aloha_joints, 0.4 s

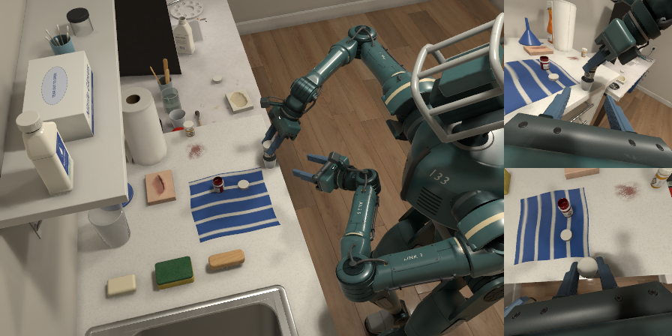R joints 75 88 -72 130 -108 66 39, 427 -338 82, 54 7 -84, 12 -99 0, 32. L joints 75 -4 -102 113 -2 -68 -93, 347 -236 80, 61 -74 -27, -77 -64 -1, 62. Torso joints 380. Camera 633 723 1196, -9 -66 -74, -97 21 -7
[1.313, -0.067, -1.775, 1.972, -0.039, -1.194, -1.616, 0.56, 1.309, 1.538, -1.258, 2.273, -1.889, 1.151, 0.679, 0.29, 0.380]

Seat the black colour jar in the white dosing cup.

[1.313, -0.067, -1.775, 1.972, -0.039, -1.194, -1.616, 0.56, 1.271, 1.541, -1.285, 2.278, -1.940, 1.104, 0.699, 0.00, 0.380]
